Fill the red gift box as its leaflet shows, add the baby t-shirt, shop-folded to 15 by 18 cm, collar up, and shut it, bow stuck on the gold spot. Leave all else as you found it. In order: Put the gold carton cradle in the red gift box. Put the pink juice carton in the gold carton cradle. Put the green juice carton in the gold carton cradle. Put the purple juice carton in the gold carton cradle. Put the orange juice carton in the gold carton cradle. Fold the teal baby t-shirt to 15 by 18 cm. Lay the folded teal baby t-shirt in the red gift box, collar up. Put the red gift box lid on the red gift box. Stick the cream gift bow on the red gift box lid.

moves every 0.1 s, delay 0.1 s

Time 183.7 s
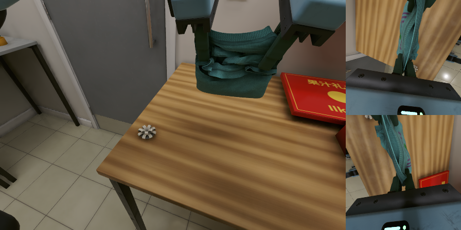C541 R540532320496593535528467590009e598505252 L515533328523593527472533410007e429506306 E517541

hold
hold
hold
hold
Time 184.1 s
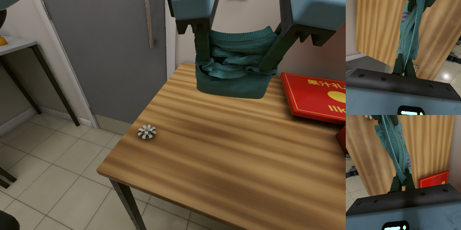C541 R540532320496593535528467590009e598505252 L515533328523593527472533410007e429506306 E517541

hold
hold
hold
hold
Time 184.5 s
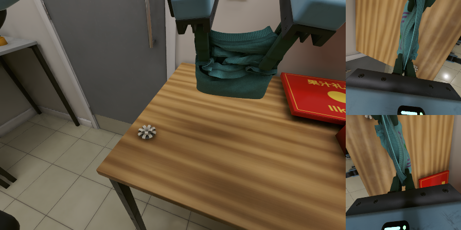C541 R540532320496593535528467590009e598505252 L515533328523593527472533410007e429506306 E517541

hold
hold
hold
hold
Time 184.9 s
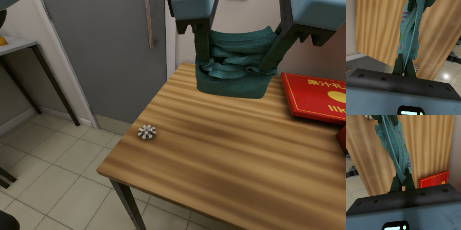C541 R540532320496593535528467590009e598505252 L515533328523593527472533410007e429506306 E517541

hold
hold
hold
hold
